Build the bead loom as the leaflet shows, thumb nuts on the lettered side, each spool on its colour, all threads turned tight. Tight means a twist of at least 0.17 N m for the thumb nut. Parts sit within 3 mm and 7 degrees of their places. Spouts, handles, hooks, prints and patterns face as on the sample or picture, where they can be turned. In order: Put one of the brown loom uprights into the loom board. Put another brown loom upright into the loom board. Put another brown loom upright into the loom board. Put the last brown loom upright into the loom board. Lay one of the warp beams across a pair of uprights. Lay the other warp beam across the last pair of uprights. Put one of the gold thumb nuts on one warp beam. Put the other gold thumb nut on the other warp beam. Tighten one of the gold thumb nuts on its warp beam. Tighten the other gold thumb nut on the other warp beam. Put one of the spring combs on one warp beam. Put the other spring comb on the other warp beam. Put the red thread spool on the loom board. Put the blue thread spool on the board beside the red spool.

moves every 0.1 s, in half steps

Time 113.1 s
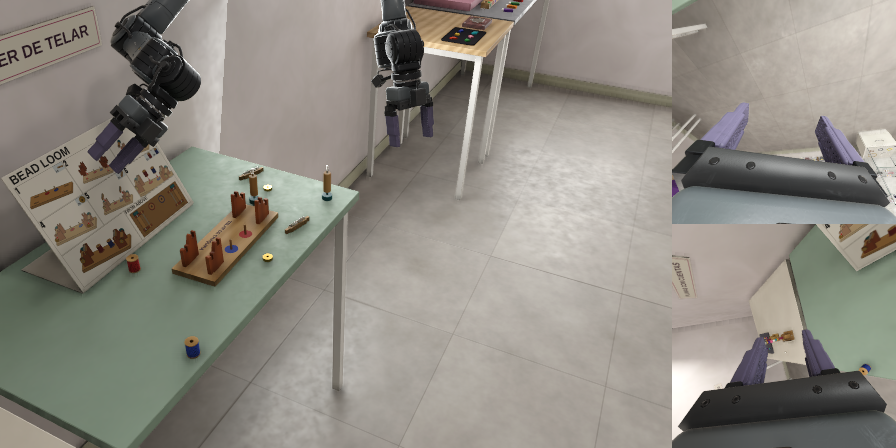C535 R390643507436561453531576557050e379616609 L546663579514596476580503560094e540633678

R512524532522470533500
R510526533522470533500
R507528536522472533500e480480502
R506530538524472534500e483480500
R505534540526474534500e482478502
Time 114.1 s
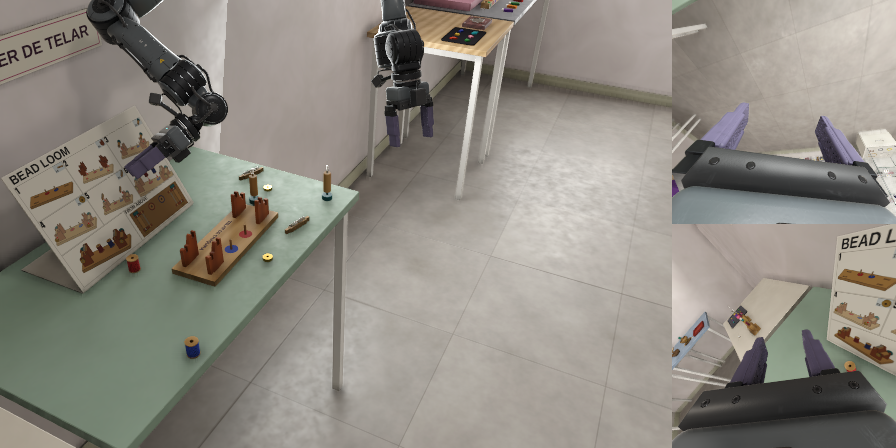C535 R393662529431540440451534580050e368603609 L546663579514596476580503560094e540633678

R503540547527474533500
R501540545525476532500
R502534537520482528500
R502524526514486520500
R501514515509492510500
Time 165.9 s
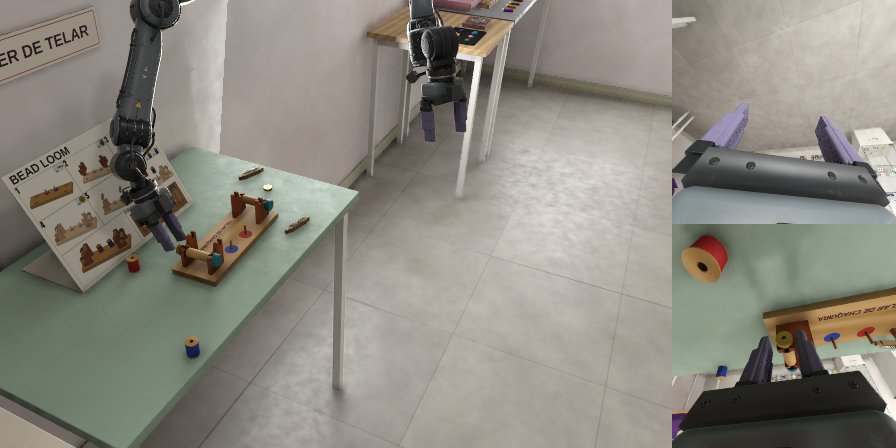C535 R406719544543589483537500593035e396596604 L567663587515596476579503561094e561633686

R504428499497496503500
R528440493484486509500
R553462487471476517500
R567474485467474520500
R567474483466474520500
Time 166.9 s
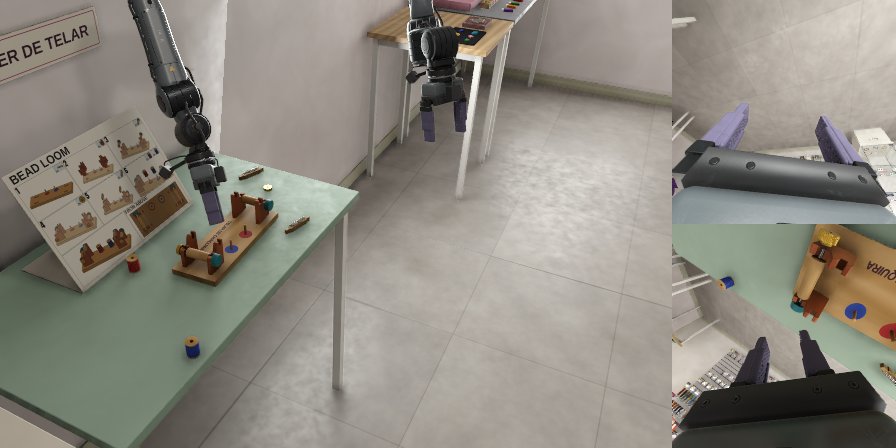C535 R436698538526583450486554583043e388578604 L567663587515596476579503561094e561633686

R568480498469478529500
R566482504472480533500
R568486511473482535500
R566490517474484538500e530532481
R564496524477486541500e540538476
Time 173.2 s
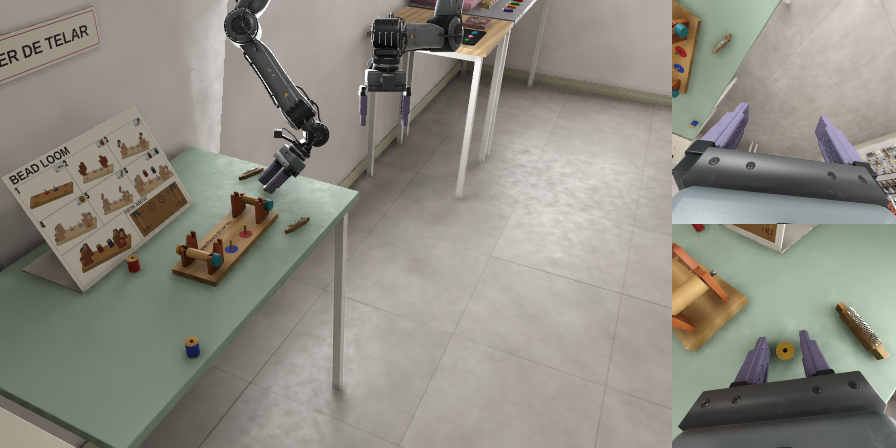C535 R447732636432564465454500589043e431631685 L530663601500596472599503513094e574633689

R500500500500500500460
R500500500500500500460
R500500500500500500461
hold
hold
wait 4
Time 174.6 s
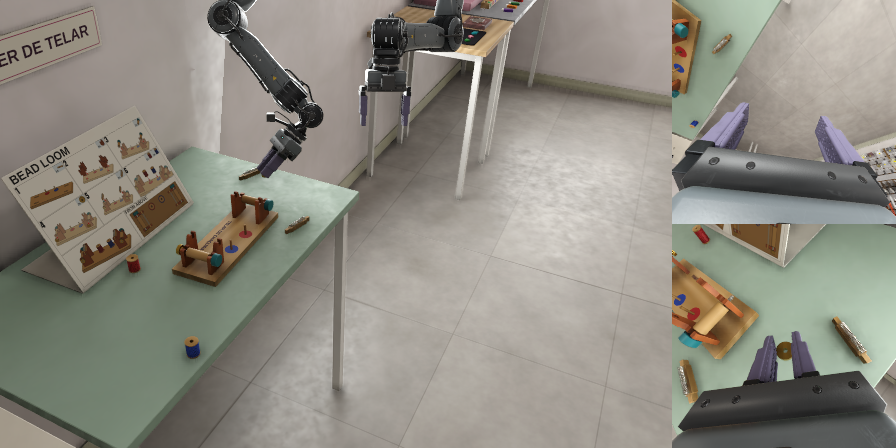C535 R446718634440572466457507590023e420627690 L530663600500596472599503513094e574633689

R478428471492508457500
R478430467490510454500e443480571
R478430467490510454500e459482558
R478436465490510454500e467482546
R478448467492510455500
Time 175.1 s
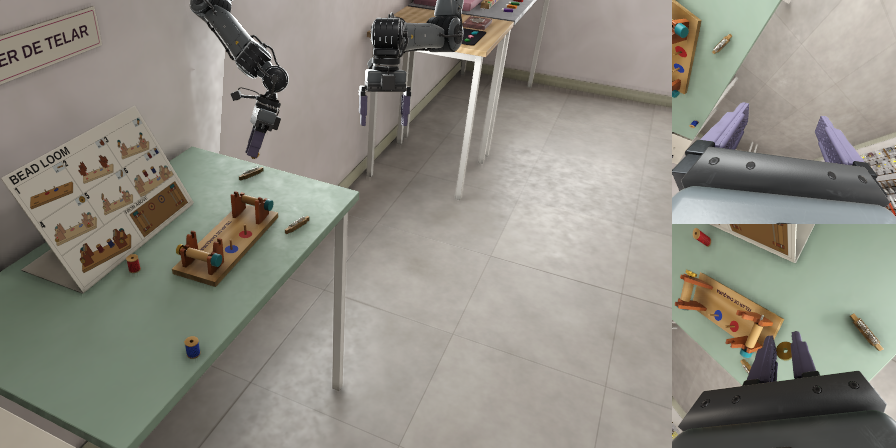C535 R440699625472589463473530592023e405621707 L530663600500596472599503513094e574633689

R477464469492510455500
R478474467493510453500
R480488467491510452500
R480502467491510452500
R481516468491510452500
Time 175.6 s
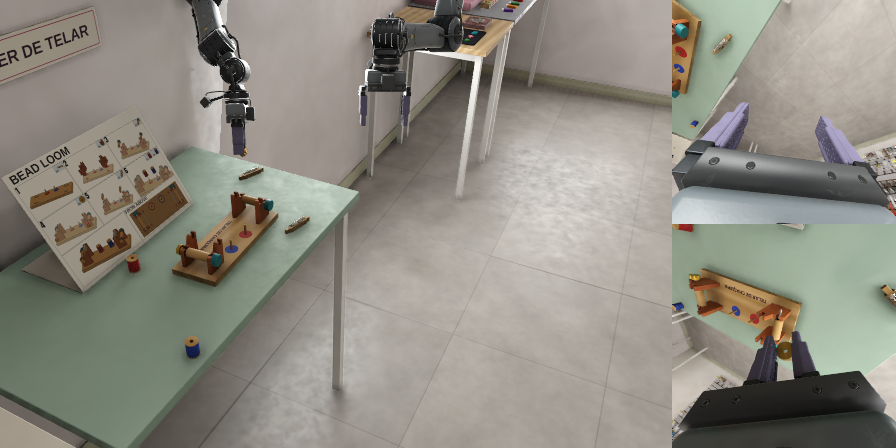C535 R434696616509590458499542591023e398614713 L530663601500596472599503513094e574633689

R480524466490510454500
R480534466490510454500
R480542467492508455500
R480552467492508455500
R483560471493510459500
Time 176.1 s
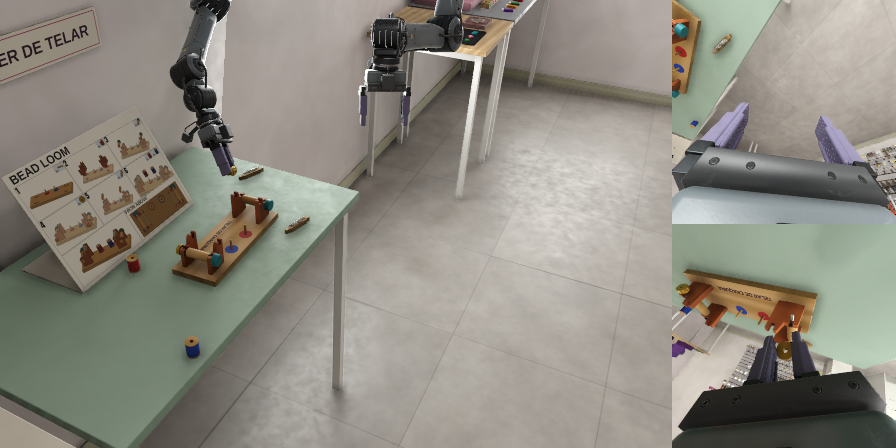C535 R428708607542575449526543586023e404620710 L530663600500596472599503513094e574633689

R489570482495508471500
R493574491497504484500
R495564496
R496548499
R497526501
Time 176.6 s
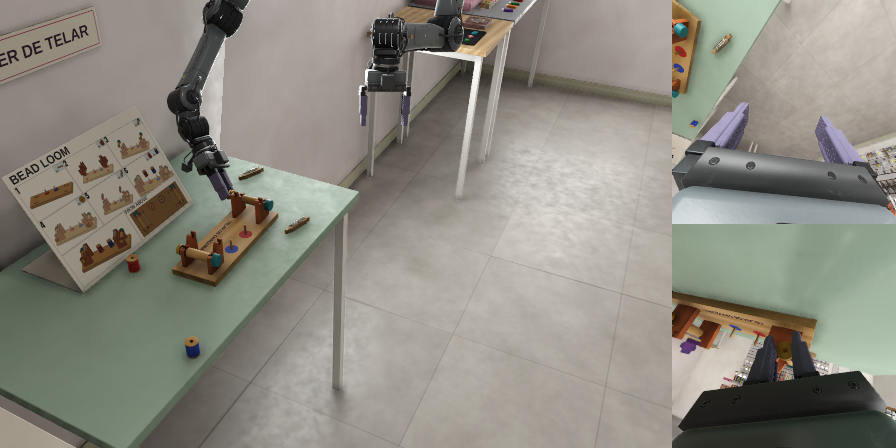C535 R427724605548569447533542585023e415626696 L530663600500596472599503513094e574633689

hold
hold
hold
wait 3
R503500497
R506500496
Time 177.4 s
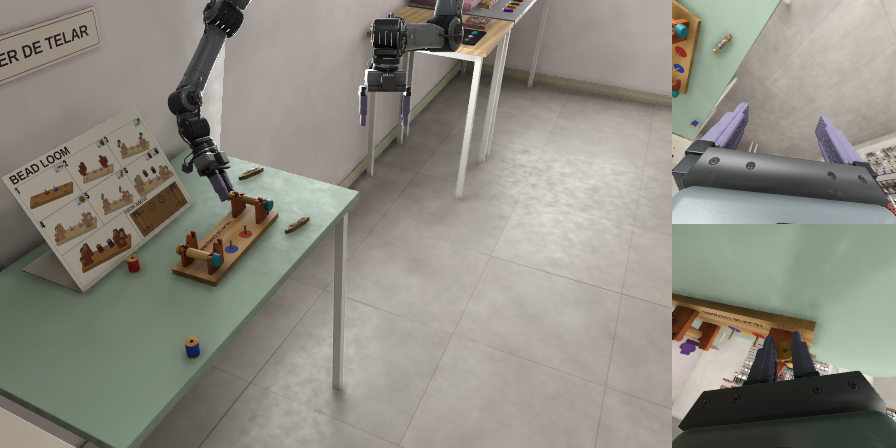C535 R427724605548570447533542585023e416626695 L530663601500596472599503513094e574633689

R506500496
R505500498
R505502498
hold
R503500499
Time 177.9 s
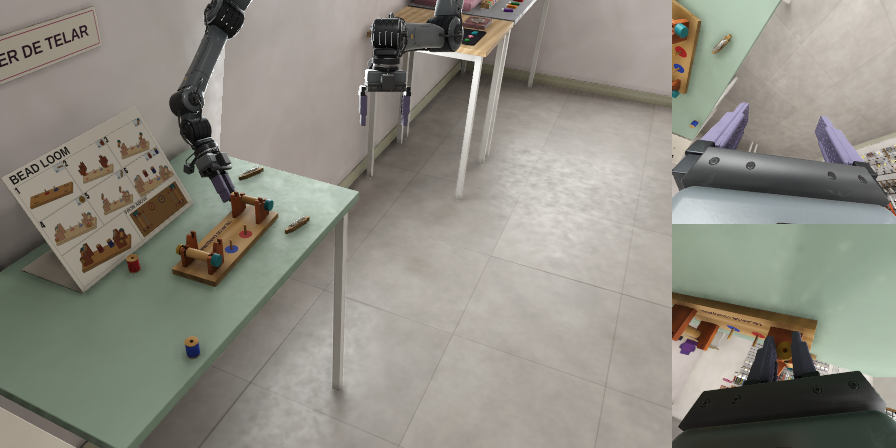C535 R428724604548570447533542585023e416626695 L530663601500596472599503513094e574633689

R504498499
hold
R504500499
hold
R505502498
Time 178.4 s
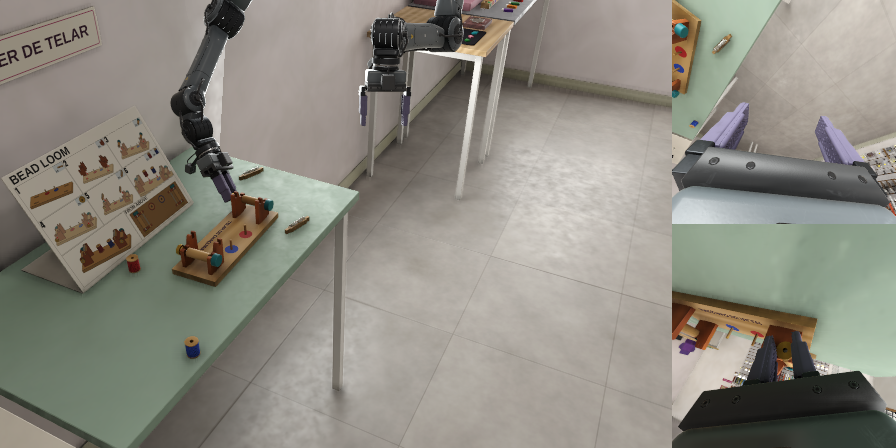C535 R430724604548570447533542585023e416627695 L530663601500596472599503513094e574633689

R506500496
R505500498
R503500499
hold
hold
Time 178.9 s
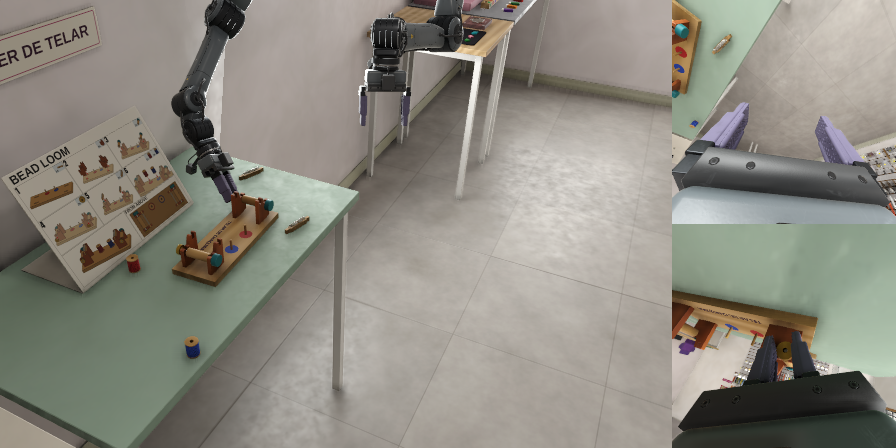C535 R430724603548570447533542585023e417627695 L530663601500596472599503513094e574633689

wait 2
R503500499498500499512
hold
R501500498500500500500
hold
R500500500
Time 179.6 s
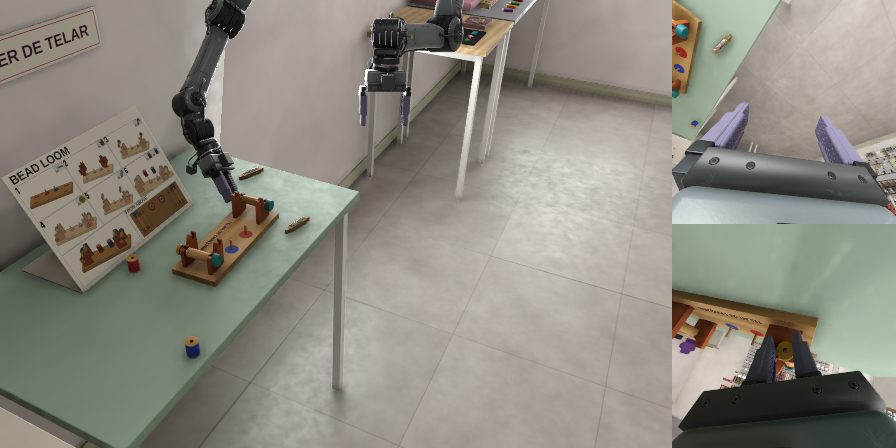C535 R431724603548569446533542584033e417627695 L530663601500596472599503513094e574633689

hold
hold
hold
R499482508 L511508493501512496460
R502462518500500500508 L521516488505524491460
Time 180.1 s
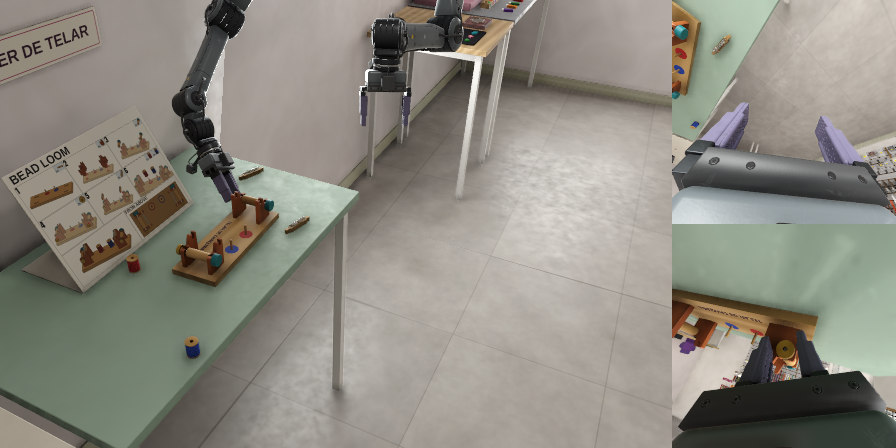C535 R431722604548569446533542584035e415627697 L531664600501596472600502509094e574633689

R506442519499500502500 L529524485506534487460
R520434509498500506500 L533526478506542487460
R551458488494498513500 L538528477509546486473
R584492470489494519500 L539530480509548486500
R600506461486494523500e543536498 L540530482508550488500
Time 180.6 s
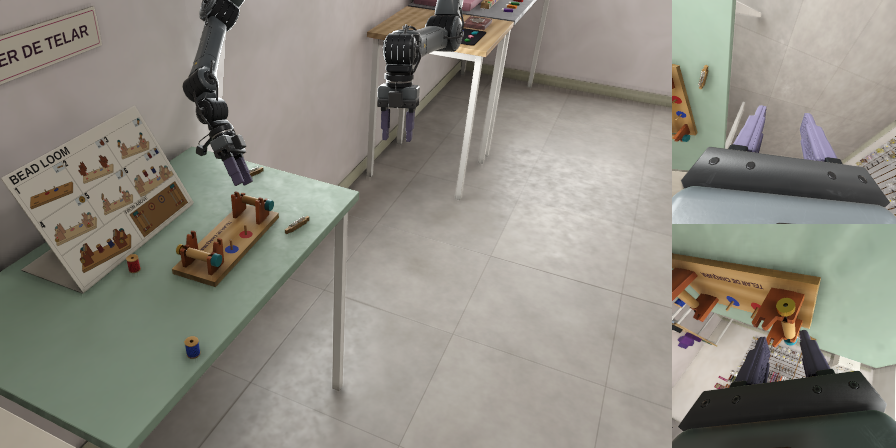C535 R441712603542571444527549583043e411627709 L540671595503598479595491470048e575632688

R600506461485496524500 L537530485508550490500
R598504466488496523500 L532530488508550490500
R598498468488496523500 L533530490510550491500
R598490473490496522500 L530528493509550493500
R600488482491496520500 L528528497510548495500
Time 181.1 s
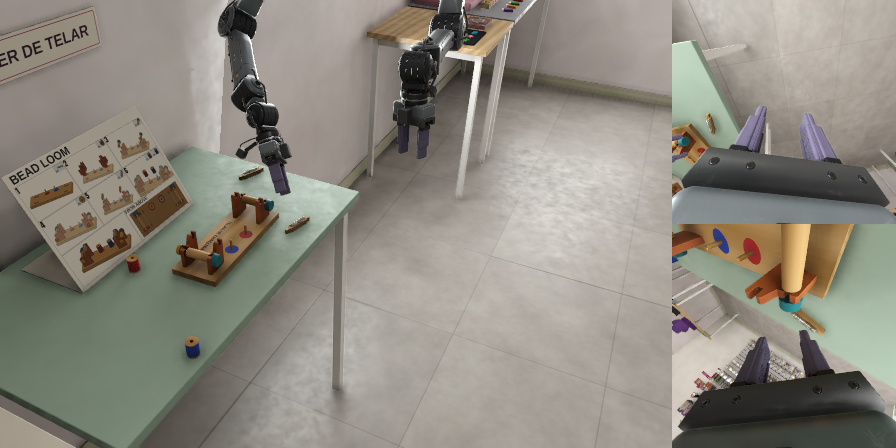C535 R469711594529572437511563577043e424636706 L550680591503599486568487428048e577630685

R594482486492498518500 L527530501511548498500
R587480492493498514500 L525528502511550499500
R582476495494498513500 L521528505511550499500
R582474497495500513500 L518526508511548499500
R581472498496500511500 L516522508511540499500
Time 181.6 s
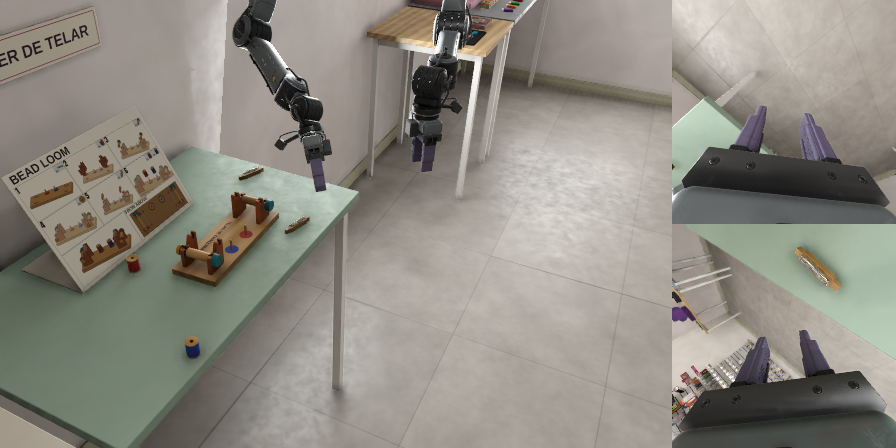C535 R493705592519572433500568573043e436640702 L556688593501600496527496404048e578628681

R580470502496500511500 L513516506508528501500
R577468503496500511500 L506506502504514501500
R580466507497500509500 L501502503
R578466506497500508500
R574468507497500508500 L500502500500500500500
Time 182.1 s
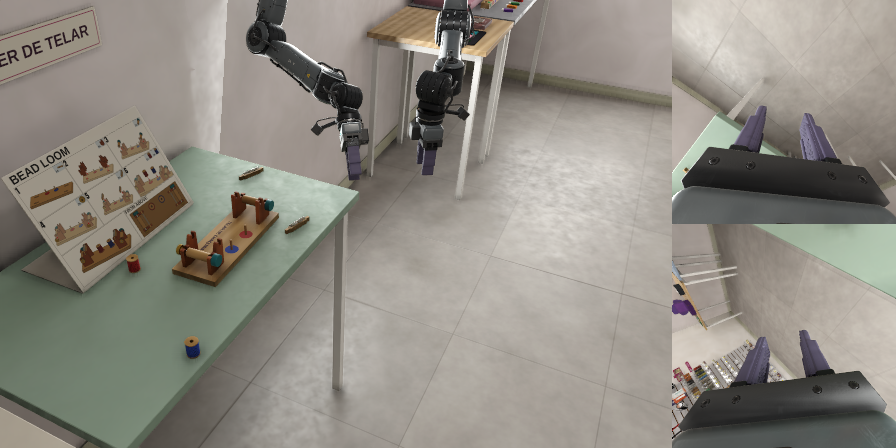C535 R516696593513571431493570571043e447642696 L558690594500600500514500401048e579626680

R562474505497500508500
R546480503498500506500 L500500500
R523488502
hold
R500500500
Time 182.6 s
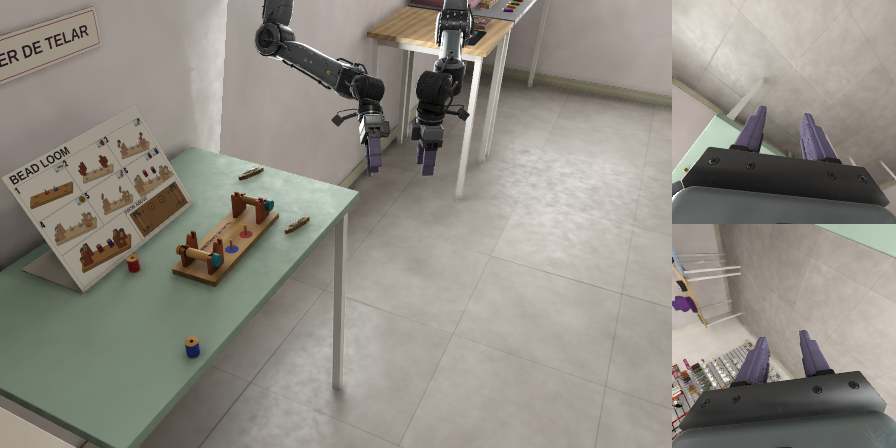C535 R526692594510570430491571570043e453641691 L558690593500600500514500401048e579626680

hold
B500500499
B501498492
B502494480
B503490465
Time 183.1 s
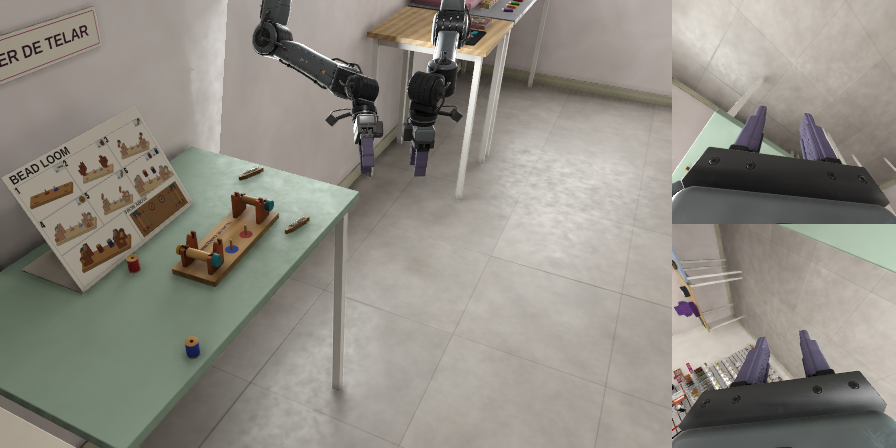C535 R518692594507570429494571570043e451641692 L550690592500600500509500400048e576626678

B504486452
B505484442
B505482435
B505480431
L499500502 B506479429
